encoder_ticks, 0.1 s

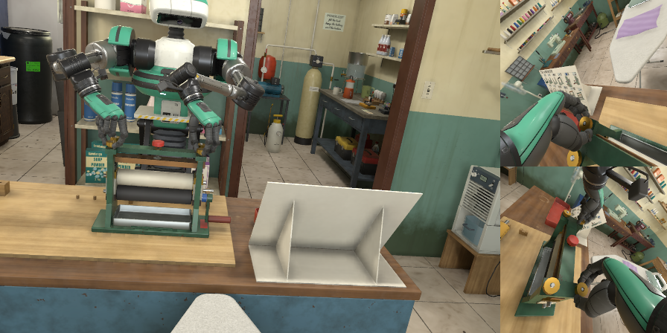R joints 79 30 -68 58 98 -72 -45, 609 -129 278, 1 -1 -100, 37 93 -1, 20, tips 16 30 124, 23 64 125, 6 64 124, -10 40 62, -21 39 56. L joints 74 16 -63 71 28 -105 87, 607 121 278, 1 0 -100, -66 -75 -1, 19, tips 15 -29 124, 23 -64 125, 6 -64 124, -10 -40 63, -21 -39 57. Torso joints 427. Base. Camera 1789 89 630, -94 14 -31, 11 99 12
2950,2384,1277,2707,3160,1230,1531,20,16,30,124,23,64,125,6,64,124,-10,40,62,-21,39,56,2885,2228,1327,2855,2370,849,3036,19,15,-29,124,23,-64,125,6,-64,124,-10,-40,63,-21,-39,57,427,0,0,2048

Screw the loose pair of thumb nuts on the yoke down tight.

2963,2464,1205,2882,3012,1358,1933,5,17,48,119,22,57,122,6,57,121,-10,40,59,-21,39,54,2859,2327,1338,2967,2435,994,2820,4,17,-47,118,22,-55,122,6,-57,122,-10,-40,60,-20,-40,55,427,0,0,2048
